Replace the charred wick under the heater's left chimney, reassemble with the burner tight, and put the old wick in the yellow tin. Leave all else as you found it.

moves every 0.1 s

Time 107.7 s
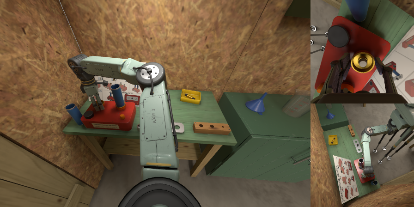C543 R417613371500600501462499593067e499550332 E505543

R500479500
R503475496500495500500
R508476490499487500500e511497499
R518479479499476500500e526501500
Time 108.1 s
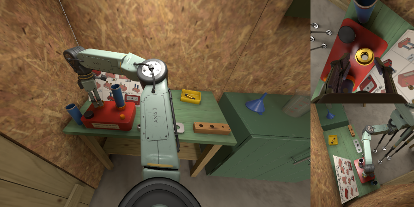C543 R419603369500600500454500589067e501547331 E505543

R527483471500466500485e537498498
R534487467500458500500e543497495
R538491467500453499500e545501494
R539496471499452499500
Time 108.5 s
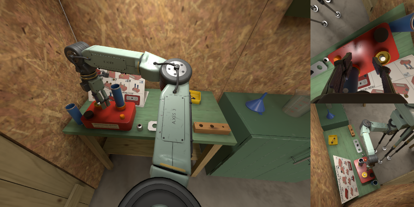C543 R433597356500600501412499548052e519547329 E505543

R540500475499451499500
R541503480499451499500
R542505484499451499500
R543508488498452499500
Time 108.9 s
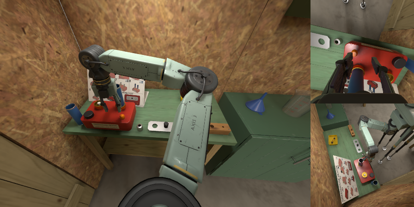C543 R450598347500600502403500476052e537552325 E505543

R544512491498451499500e541515484
R544518495499451500500e540515481
R543524497499452500500e538511478
R539531499499454499500e533515480
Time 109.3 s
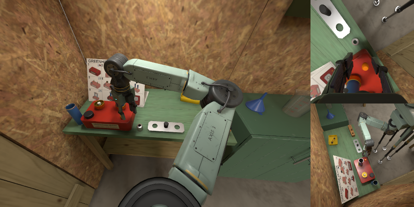C543 R469605344499600500444500417052e555559317 E505543

R531536501500459499500
R519534501500469500500
R509528500500479500500
R503518500500489499500
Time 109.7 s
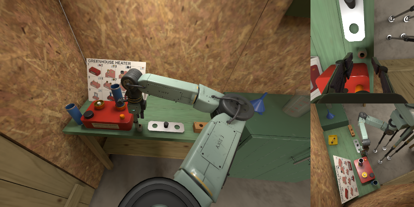C543 R479619344499600500489500401052e563569313 E505543

R501510500
R500505500500499500500
hold
hold
